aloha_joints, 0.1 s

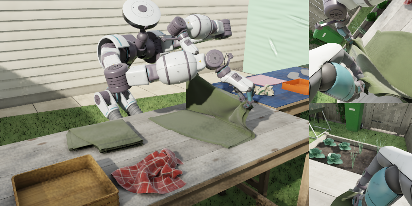R joints 119 39 -74 83 61 -63 69, 976 -138 963, 12 40 -91, 97 -25 2, 0, tips 22 38 153, 29 58 153, 5 56 153. L joints 141 26 -82 123 70 -99 68, 610 -49 1056, 9 27 -96, -94 35 1, 0, tips 24 -64 148, 30 -83 153, 7 -51 149. Torso joints 300. Base. Camera 1473 -1286 1383, -65 69 -33, 73 68 -2
[2.456, 0.455, -1.434, 2.146, 1.230, -1.733, 1.180, 0.00, 0.024, -0.064, 0.148, 0.030, -0.083, 0.153, 0.007, -0.051, 0.149, 2.068, 0.673, -1.285, 1.442, 1.061, -1.095, 1.196, 0.00, 0.022, 0.038, 0.153, 0.029, 0.058, 0.153, 0.005, 0.056, 0.153, 0.300, 0.000, 0.000, 0.000]

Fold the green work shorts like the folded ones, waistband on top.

[2.470, 0.362, -1.451, 2.116, 1.232, -1.758, 1.233, 0.00, 0.025, -0.078, 0.141, 0.030, -0.069, 0.150, 0.007, -0.051, 0.149, 2.058, 0.727, -1.284, 1.467, 1.100, -1.048, 1.178, 0.00, 0.025, 0.067, 0.143, 0.029, 0.040, 0.145, 0.006, 0.050, 0.149, 0.299, 0.000, 0.000, 0.000]
